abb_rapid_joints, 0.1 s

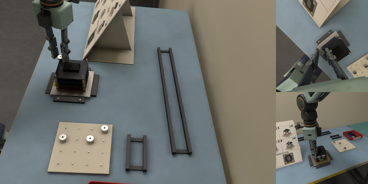R joints -27 7 1 115 0 59 -37, 377 184 99, 0 -1 -100, 91 -42 0, 28. Torso joints 225. Base. Camera 585 -499 675, 6 68 -73, 100 1 9
MoveAbsJ [-27.3,6.8,0.9,114.7,-0.4,58.6,-37.0], vmax, fine, tool0;
g_MoveTo 28.3;
Set_torso [224.8];
Set_base [0.0,0.0,0.0];

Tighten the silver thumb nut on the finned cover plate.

MoveAbsJ [-25.2,6.8,3.0,114.8,-0.7,58.5,-63.0], vmax, fine, tool0;
g_MoveTo 29.0;
Set_base [0.0,0.1,0.0];
